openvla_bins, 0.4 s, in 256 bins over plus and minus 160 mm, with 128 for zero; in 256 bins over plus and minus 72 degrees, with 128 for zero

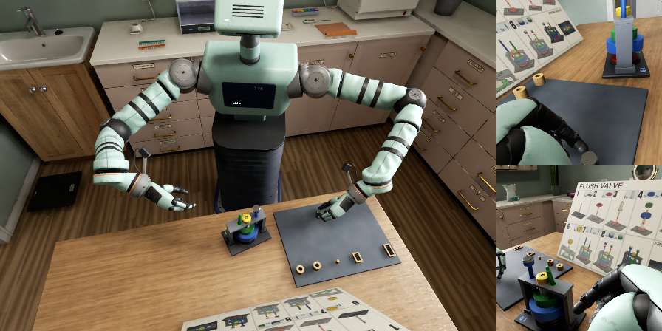R -164 90 719, 61 12 79, 55 64 -53, 21, tips 13 16 105, 13 63 105, 5 36 62. L 235 151 857, -49 31 81, 50 -66 56, 9, tips 14 -24 105, 12 -56 105, 5 -36 63. Base. Camera 772, 1 -64 -77

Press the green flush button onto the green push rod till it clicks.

128 128 128 128 128 128 67 128 128 128 128 128 128 128 128 128 128 128 128 128 128 128 0 128 124 128 129 132 128 128 128 128 128 128 128
